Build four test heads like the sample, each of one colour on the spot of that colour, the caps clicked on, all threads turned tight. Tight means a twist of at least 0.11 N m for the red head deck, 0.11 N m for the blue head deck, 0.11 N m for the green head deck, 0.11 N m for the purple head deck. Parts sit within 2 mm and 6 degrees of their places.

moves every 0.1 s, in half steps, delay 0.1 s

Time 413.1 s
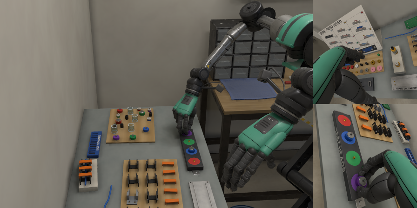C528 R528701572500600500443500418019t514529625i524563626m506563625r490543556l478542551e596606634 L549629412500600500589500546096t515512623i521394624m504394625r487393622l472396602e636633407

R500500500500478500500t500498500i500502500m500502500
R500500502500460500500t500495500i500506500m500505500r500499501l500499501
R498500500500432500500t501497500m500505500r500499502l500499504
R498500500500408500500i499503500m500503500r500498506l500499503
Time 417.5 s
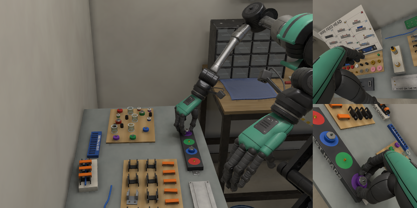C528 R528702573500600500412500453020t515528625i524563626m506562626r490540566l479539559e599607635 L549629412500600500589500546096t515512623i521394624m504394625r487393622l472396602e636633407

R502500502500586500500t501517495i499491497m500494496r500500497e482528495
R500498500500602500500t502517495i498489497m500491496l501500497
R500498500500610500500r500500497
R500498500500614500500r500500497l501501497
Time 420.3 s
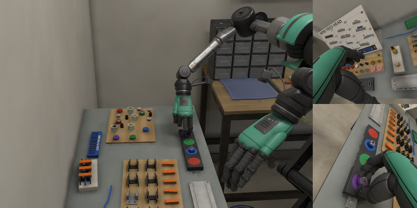C528 R528702572501600501488501401017t514530624i525561625m506563625r490543556l478542551e587610630 L550629412500600500589500546096t515512623i521394624m504394625r487393622l472396602e636633407

R500500502500580502500
R498500502498552502500
hold
hold
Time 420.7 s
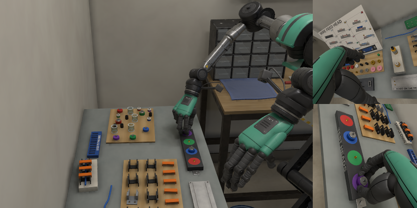C528 R528702572501600500444500417017t515530624i525561625m506563625r490543556l478542551e595606634 L549629412500600500589500546096t515512623i521394624m504394625r487393622l472396602e636633407

hold
Rt504517495i497490497
R500500500
R498500502
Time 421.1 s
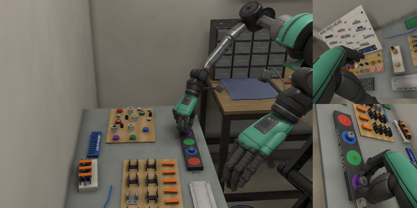C528 R528702573500600499443500418017t515530624i524562626m506562625r490543556l478542551e595606634 L549629412500600500589500546096t515512623i521394624m504394625r487393622l472396602e636633407

hold
hold
Rt503516496i498490497
Rt501508498i499495499m500497499
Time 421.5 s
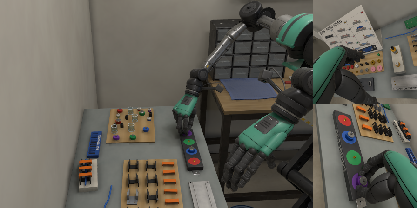C528 R528702573500600499443500418017t516530624i524562626m506562625r490543556l478542551e595606634 L550629412500600500589500546096t515512623i521394624m504394625r487393622l472396602e636633407

R498498502502498502500t499500500i500501500m500501500
R498498502502496500500t500499500
R498498500500490500500t500498500i500501500m500502500
R498498500500478500500t500498500i500501500m500502500
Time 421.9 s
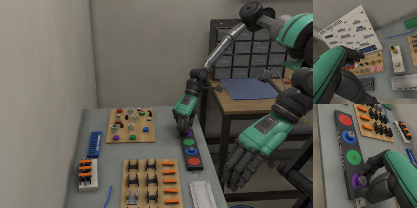C528 R528702573500600500445500417020t516529624i525565626m506564625r490543556l478542551e595606634 L550629412500600500589500546096t515512623i521394624m504394625r487393622l472396602e636633407

R500498502500460500500t500497500i499502500m500503500
R500498500500430500500i499503500m500503500
R500500500500402500500i499503499
R500500498500388500500
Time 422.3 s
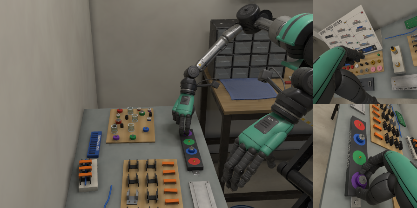C528 R528702573500600500477500403027t516526624i524568626m506567625r490543556l478542551e592608633 L550629413500600500589500546096t515512623i521394624m504394625r487393622l472396602e636633407

R498500498500386500500m500501500r500499502l500499501
R498498498500384500500r500498506l501498505
R500498498502384500500t499499500r500499504l500499504
R500500498502384500500r500499507l501499506
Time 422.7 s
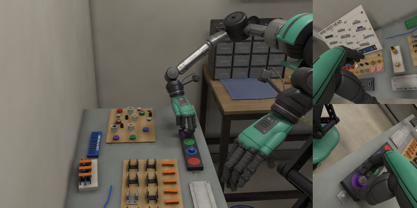C528 R527702573500600499553499415028t516526624i524569625m506568625r490541559l478540554e578614625 L549629412500600500589500546096t515512623i521394624m504394625r487393622l472396602e636633407

R500500500502386500500
R500500500502386500500r500499504l501499504
R500500500502384502500l500500502e455506450
R500502500502384502500r500500501
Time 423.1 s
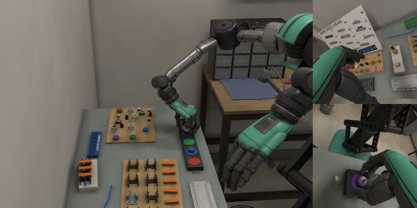C528 R528701572500600499597499478029t515525624i524569625m506568625r490540565l479539559e567619614 L549629412500600500589500546096t515512623i521394624m504394625r487393622l472396602e636633407

R500500500504384502500
R502500500504386502500
R500500500502386502500
R502500502502384502500
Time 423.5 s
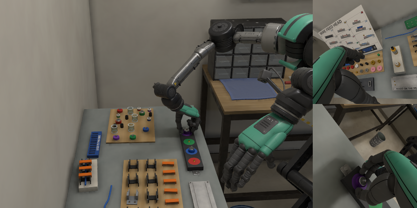C528 R528702572501600499584500554029t515525624i524569625m506568625r490540566l479539560e562619608 L549629412500600500589500546096t515512623i521394624m504394625r487393622l472396602e636634407

R500500500502384502500
R500500500502386502500
R500500500500386502500e521486529
R502500502500386500500
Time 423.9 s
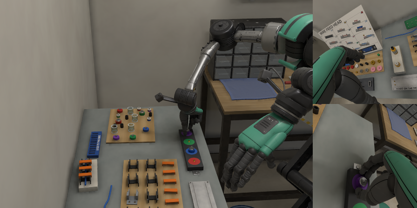C528 R528702572500600500520500598029t515525624i524569625m506568625r490540566l479539560e563618609 L549629412500600500589500546096t515512623i521394624m504394625r487393622l472396602e636634407

R502498500500386500500
R502500500502388502500
R500498500500388502500
R500500502500386502500
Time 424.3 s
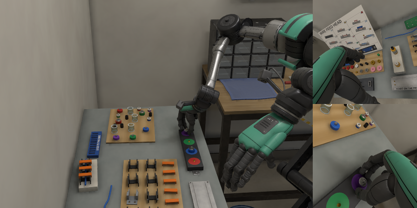C528 R528702572500600500445500584029t515525624i524569625m506568625r490540566l479539560e571615619 L549629412500600500589500546096t515512623i521394624m504394625r487393622l472396602e636634407

R500498502500386502500
R502500502500386500500
R500500502500388500500
R500500504500392500500e576482532
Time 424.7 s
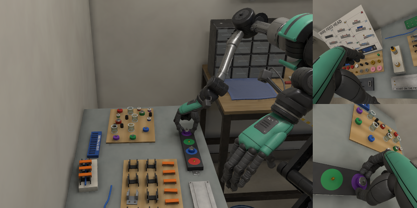C528 R528702572501600501402501520029t515525624i524569625m506568625r490540566l479539560e588612631 L550629412500600500589500546096t515512623i521394624m504394625r487393622l472396602e636634407

R498500504498400500500
R496500504498414500500
R498502504498428500500
R496500502498452502500
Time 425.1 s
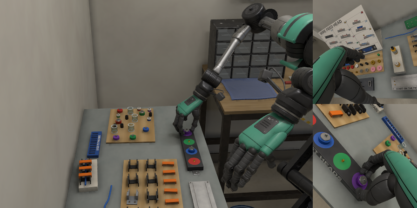C528 R528702573501600501410501456029t515525624i524569625m506568625r490540566l479539560e598608635 L550629413500600500589500546096t515512623i521394624m504394625r487393622l472396602e636633407

hold
hold
R500500500498500500500
hold
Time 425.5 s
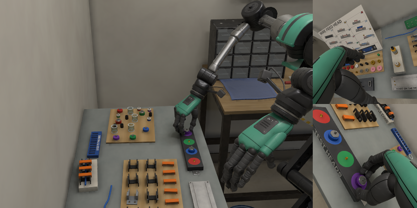C528 R528702573500600500418500443029t515525624i524569625m506568625r490540566l479539560e598606635 L549629412500600500589500546096t515512623i521394624m504394625r487393622l472396602e636633407

hold
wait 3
R502500498
hold
hold
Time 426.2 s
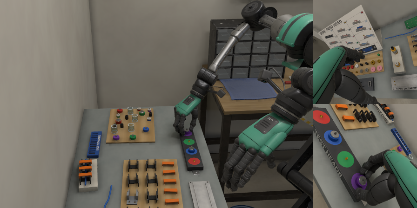C528 R528702573500600500418500443029t515525624i524569625m506568625r490540566l479539560e598606635 L549629412500600500589500546096t515512623i521394624m504394625r487393622l472396602e636633407

Rt501500500
hold
Rt501503500i500497500m501497500
R500500500500502500500t500505500i500496500m501495500
R500500500500504500500i500495500
R500500500500506500500t500505500i500495500m500495500
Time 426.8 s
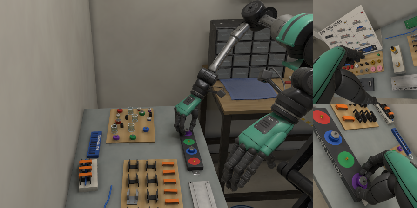C528 R528702573500600500418500443023t515528624i524566625m507565625r490540566l479539560e598606635 L549629412500600500589500546096t515512623i521394624m504394625r487393622l472396602e636633407

R500500500500510500500t500505500i500495500m499500500
R500500502500524500500t501503499i500499499m500498499
R500500502500542500500t501509497i499497499m500495498r500500498l500500498
R500502500500568500500t502515495i499493498m500492497r500500497
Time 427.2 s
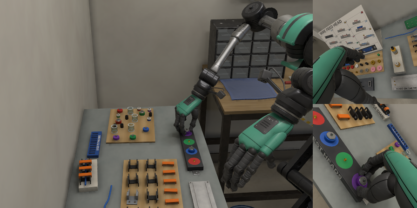C528 R528702573500600500412500453020t514529624i524564625m506564625r490540566l479539560e598607635 L549629412500600500589500546096t515512623i521394624m504394625r487393622l472396602e636633407

R500500500500588500500t502516495i499491497m499491496l501500497
R500498500500602500500r500500497
R500498498500610500500t503516495i498491497r500500497l501501497
R500498498500614500500m500493498
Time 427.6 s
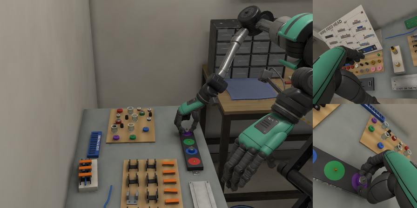C528 R528702573500600500401501512017t514531624i525563625m506562624r491540562l479539556e594610633 L550629412500600500589500546096t515512623i521394624m504394625r487393622l472396602e636633407

R500498498500616500500r499500497l500500498
R498500498500616500500l500500498
R498500498500616498500r500501497l500500498e412510430
R500500500500616498500
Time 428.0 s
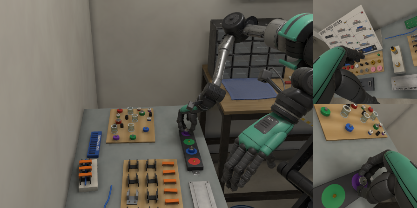C528 R528702572499600499439500579017t514530624i524563625m506562625r490540559l479540553e577614623 L550629412500600500589500546096t515512623i521394624m504394625r487393622l472396602e636633407

R498500500500616498500t504517495l500501498
R500500500500616496500
R500500500500616496500i499493498r499501499
R498500498498616498500
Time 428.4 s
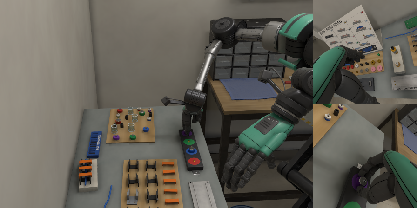C528 R528702572499600500513500599017t514530624i524562625m506562625r490541557l478541551e565616612 L550629412500600500589500546096t515512623i521394624m504394625r487393622l472396602e636633407

R498500498498616498500e483506477
R498500500498616498500t505517495r500501499l500501500
R498500500498616498500
R498500500498616500500
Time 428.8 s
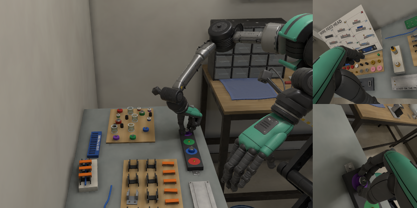C528 R528702572500600501580500561017t514530624i524563625m506562625r490542556l478542551e561618607 L549629412500600500589500546096t515512623i521394624m504394625r487393622l472396602e636634407

R498500502496616500500
R500500502496616500500
R500500502496616500500
R500500502496618500500
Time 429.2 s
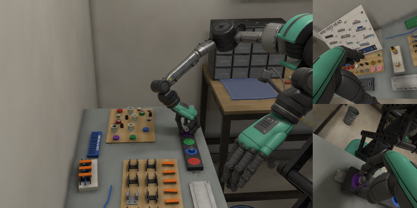C528 R528702572500600501599500487017t514530624i524563625m506562625r490543556l478542551e564619610 L549629412500600500589500546096t515512623i521394624m504394625r487393622l472396602e636634407

R500500502496618500500
R500500502498616500500i498491497
R500500502498616500500
R500500502498616502500
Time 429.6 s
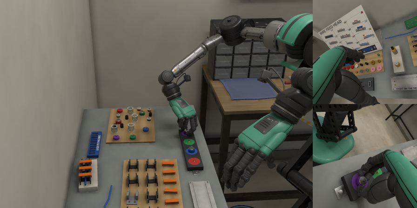C528 R528702572501600501560501420017t514530624i524563625m506562625r490543556l478542551e573617621 L549629412500600500589500546096t515512623i521394624m504394625r487393622l472396602e636634407

R500500502496618502500
R500500502496618502500
R502500504498616502500e568464535
R502500502498600502500
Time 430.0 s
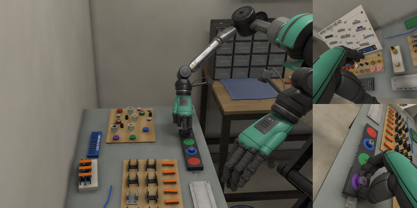C528 R528702573501600501485501401017t514531624i524563625m506562625r490543556l478542551e587610630 L549629412500600500589500546096t515512623i521394624m504394625r487393622l472396602e636634407

R500500502498576502500
R500500500498546502500
hold
Rt506516495
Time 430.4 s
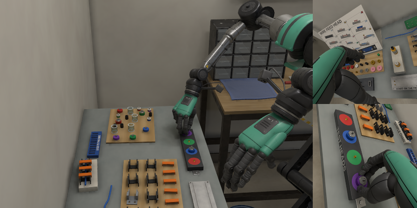C528 R528702573500600501443501418017t514531624i524563625m506562625r490543556l478542551e594605633 L549629412500600500589500546096t515512623i521394624m504394625r487393622l472396602e636633407

hold
R500500500498500500500
hold
hold
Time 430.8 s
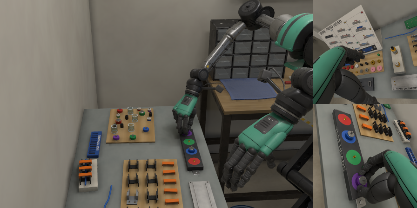C528 R528702573500600500443500418017t514531624i524563625m506562625r490543556l478542551e594604633 L549629412500600500589500546096t515512623i521394624m504394625r487393622l472396602e636633407

hold
Rt503510497i498494498m500496498
R502498498500498500500t501502500i500499500m500499500
R502498498500494500500t500499500i500501500m500501500
R502496498498490502500t500499500i500501500m500501500
R500496500498478502500t500498500i500502500m500502500
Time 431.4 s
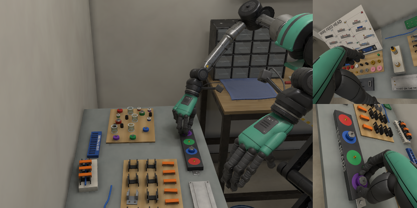C528 R528702573500600500444500417020t514529624i524564625m506563626r490543556l478542551e594605633 L549629412500600500589500546096t515512623i521394624m504394625r487393622l472396602e636633407

R500498502500462500500t500498500i500503500m500503500
R500500500500432500500t500497500m500503500
R498500500500406500500
R498498498500392500500i500501500m500502500r500499502l500499501
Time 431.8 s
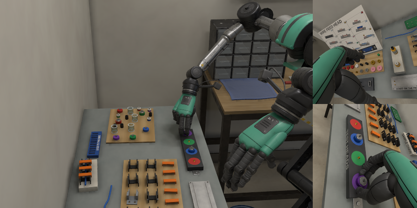C528 R528702573500600500468500405025t514527624i524567625m506567626r490543556l478542551e592607633 L550629412500600500589500546096t515512623i521394624m504394625r487393622l472396602e636633407

R498498500500388500500t501499500r500497503l501498505
R498500500500388500500i500501500r500498506l500499503
R498500500500388500500r500499504l501498503
R498500500500390500500l501498503
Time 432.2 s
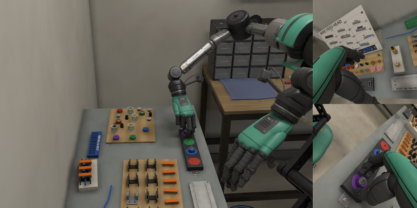C528 R528702572500600499542499409028t515525624i524568625m506568626r490540560l478540555e579614625 L549629412500600500589500546096t515512623i521394624m504394625r487393622l472396602e636633407

R500500500502388500500r500500502e441522443
R500500500502388500500r500500502
R498500500504388500500r500500502l500500502
R500502502504388500500r500500502
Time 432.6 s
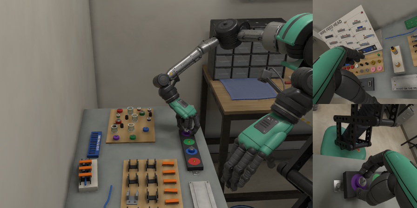C528 R528701572501600498593498464029t515525624i524569625m506568626r490540563l479538557e567619615 L549629412500600500589500546096t515512623i521394624m504394625r487393622l472396602e636633407

R498500502504388502500r500500502
R500500502502388502500l500501501e479496473
R500500500502388502500
R500500500502388502500
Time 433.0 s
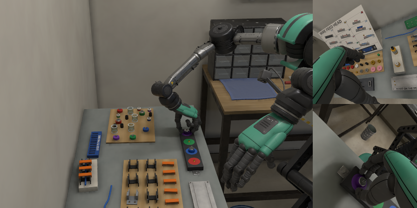C528 R528702572502600500592498538029t515525624i524569625m506568626r490540565l479539559e562620607 L549629412500600500589500546096t515512623i521394624m504394625r487393622l472396602e636633407

R500500500502390502500
R500500500502390502500
R500500500502390502500
R500500500502390502500
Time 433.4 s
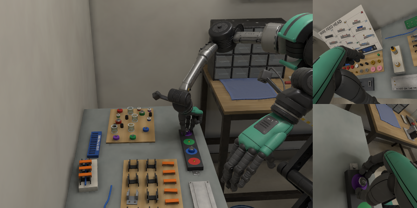C528 R528702572501600502540498592029t515525624i524569625m506568626r490540566l478539560e562619608 L549629412500600500589500546096t515512623i521394624m504394625r487393622l472396602e636633407

R502500500502390502500
R502498500502390500500
R502498500502392500500
R500500500502410502500
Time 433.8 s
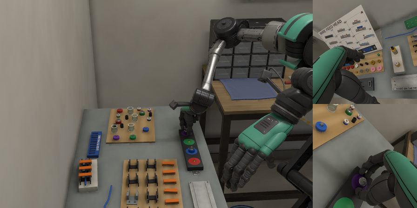C528 R528702572499600503465497594029t515525624i524569625m506568626r490540566l478539560e568617616 L549629412500600500589500546096t515512623i521394624m504394625r487393622l472396602e636633407

R502504502500434502500
R500504502500464502500
hold
hold
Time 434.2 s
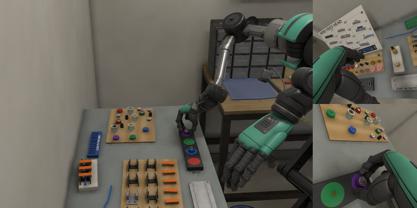C528 R528702572498600502425497566029t515525624i524569625m506568626r490540566l478539560e577615624 L550629413500600500589500546096t515512623i521394624m504394625r487393622l472396602e636633407

hold
Rt500504500i500495500m500494500
hold
Rt500505500i500495500m500494500
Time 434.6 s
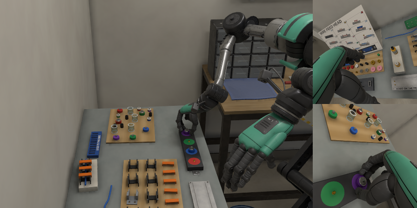C528 R528702572497600502424496565025t515526624i524566625m506565626r490540566l478539560e578615624 L550629412500600500589500546096t515512623i521394624m504394625r487393622l472396602e636633407

Rt500504500i500495500m500494500
Rt500505500i500495500m500499499
Rt500507498i499497499m500496498
R500502500t501520493i498492497m500490495r500501498l501500498
Rt503531487i497486494m500485492r500500497
R500500500500510500500t504532486i497485494m499484492r500500497l501500497
R498500500500528500500i497485494r500500497
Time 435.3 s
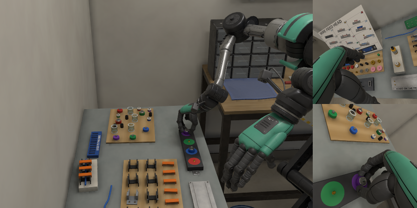C528 R528702572497600502425496566017t515530624i524562625m506561625r490540564l479539558e577615624 L549629412500600500589500546096t515512623i521394624m504394625r487393622l472396602e636633407

R498500500500552500500r500500497l501500498e458504466
R498500500500574500500t503530487r500500497l500500498
R498500502500590500500r500500497l500500498
R498500502500596498500
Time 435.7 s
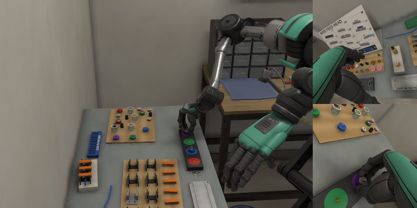C528 R528702572498600503449497586016t515531624i524562625m505561625r490540560l479539555e571616618 L550629412500600500589500546096t515512623i521394624m504394625r487393622l472396602e636633407

R498500502500586498500m501485493r500501498l500501498
R500500500500564500500
R500500500500548500500
R500500502500540500500r499501499l500501498
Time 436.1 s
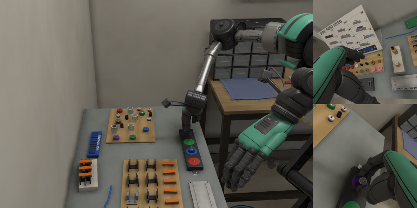C528 R528702572500600503503497600016t515530624i524562625m506561625r490541558l479540553e564618611 L549629412500600500589500546096t515512623i521394624m504394625r487393622l472396602e636633407

R498500502500540498500
R498500502500540500500
R498500500500540500500r500501499
R500500500500538500500
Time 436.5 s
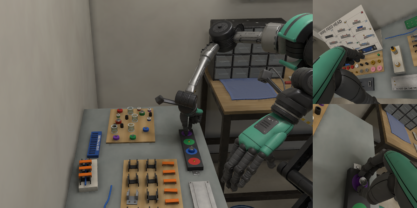C528 R528702572501600503530496595016t512530624i524561625m507562625r490541557l478541551e562619608 L549629412500600500589500546096t515512623i521394624m504394625r487393622l472396602e636633407

R500500502500538500500t508531487r500501499l500501500
R500500502500538500500
R500500500500540500500
R500500500498540500500t511531487m498483492r500501500
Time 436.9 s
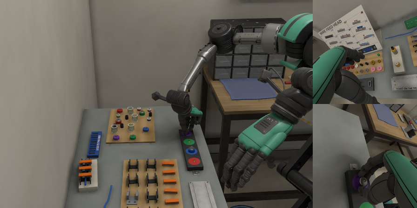C528 R528702572502600503554496584016t511530623i524561625m507562625r490542556l478542551e561620606 L549629412500600500589500546096t515512623i521394624m504394625r487393622l472396602e636633407

R500500502498540500500e498496498
R500500502500538500500
R500500502500540500500
R500500502500540500500t513531487
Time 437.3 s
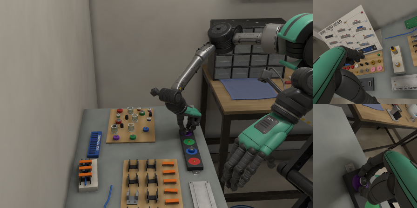C528 R528702572502600502575497567015t510531623i524561625m505561625r490543556l478542551e560620606 L549629412500600500589500546096t515512623i521394624m504394625r487393622l472396602e636633407

R500500502500532500500
hold
Rt514531486
R500500502500502500500
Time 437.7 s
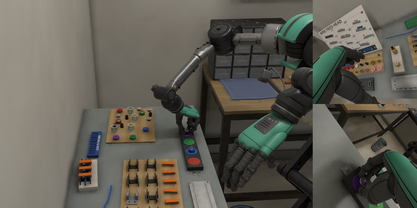C528 R528702572503600502586496550015t510531623i524560625m505561625r490543556l478542551e561620606 L549629412500600500589500546096t515512623i521394624m504394625r487393622l472396602e636633407

hold
Rt512523492i498489496m501488494
R500500502500500500500t504508498i499496499m500496498
R500500502500498500500t500499500i500501500m499500500
R500498500500496500500t500499500i500502500m499501500
R502496500500492500500t501499500i500502500m500501500
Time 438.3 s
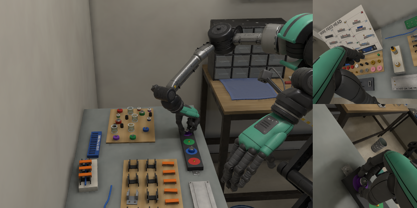C528 R528702573503600502586496551018t509529623i524561625m504563626r490543556l478542551e561620606 L549629412500600500589500546096t515512623i521394624m504394625r487393622l472396602e636633407

R502496498500478500500t501499500i500503500m500502500
R500498500500462500500t502496500i500505500m500505500r500499501l500499501
R500500498500432500500t504496500m501505499r500500503l500500503
R502500498500410500500t504497501i499503501m502503500r500498506l500499504
